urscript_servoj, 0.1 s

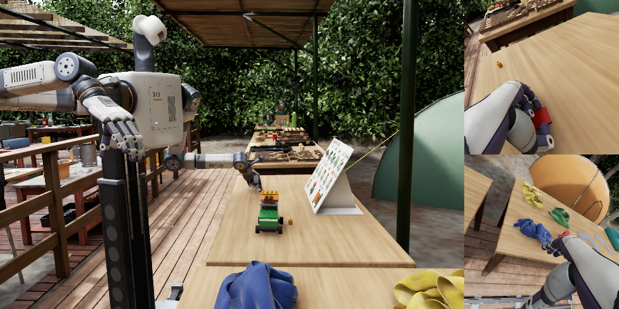R joints 82 115 -71 131 -92 61 -160, 359 -451 356, 0 0 -100, 100 0 0, 96, tips 15 -12 123, 21 106 124, 4 106 125, -13 107 122, -28 104 102. L joints -32 14 36 109 -7 -65 94, 239 599 0, 34 10 -93, 29 -96 0, 16, tips 18 -25 107, 17 -66 108, 6 -44 71, -10 -40 63, -21 -39 57. Torso joints 729. Base. Camera 967 -1036 468, -47 87 -15, 88 47 -4
servoj([1.4298, 2.0077, -1.2457, 2.2902, -1.6014, 1.0645, -2.7967]) # right
rq_move(0) # right
set_thumb([0.015, -0.012, 0.123]) # right
set_index([0.021, 0.106, 0.124]) # right
set_middle([0.004, 0.106, 0.125]) # right
set_ring([-0.013, 0.107, 0.122]) # right
set_little([-0.028, 0.104, 0.102]) # right
servoj([-0.5534, 0.2394, 0.6350, 1.8962, -0.1281, -1.1428, 1.6430]) # left
rq_move(214) # left
set_thumb([0.018, -0.025, 0.107]) # left
set_index([0.017, -0.066, 0.108]) # left
set_middle([0.006, -0.044, 0.071]) # left
set_ring([-0.010, -0.040, 0.063]) # left
set_little([-0.021, -0.039, 0.057]) # left
set_torso([0.729])
set_base([0.000, 0.000, 0.0000])

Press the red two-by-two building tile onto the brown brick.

servoj([-0.5579, 0.2420, 0.6424, 1.9174, -0.1188, -1.1610, 1.6358]) # left
rq_move(253) # left
set_thumb([0.017, -0.035, 0.103]) # left
set_index([0.019, -0.053, 0.103]) # left
set_middle([0.006, -0.044, 0.069]) # left
set_ring([-0.010, -0.040, 0.061]) # left
set_little([-0.020, -0.039, 0.055]) # left
